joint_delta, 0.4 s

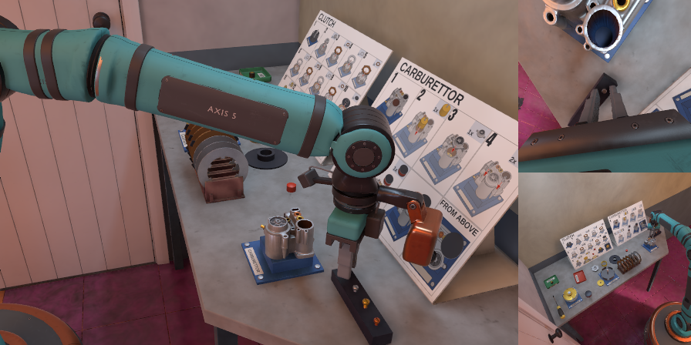R joints 18 19 86 0 75 20, 798 -246 45, 0 0 -100, 62 78 0, 20. Camera 527 -830 581, 18 85 -50, 98 -21 0

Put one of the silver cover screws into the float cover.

R500501505500494500500
